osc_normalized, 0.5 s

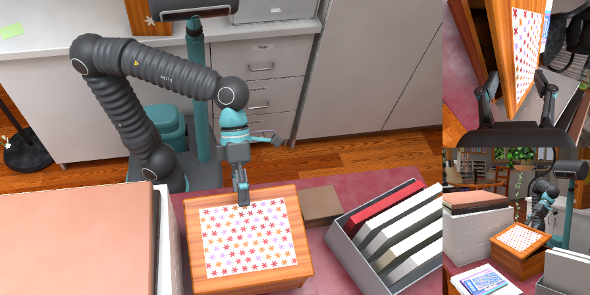R 358 221 796, 68 1 -73, 73 2 68, 66. Camera 740 130 1523, -58 7 -81, 13 99 -1

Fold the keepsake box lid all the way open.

[0.032, 0.000, 0.086, 0.001, 0.022, -0.001, -0.36]
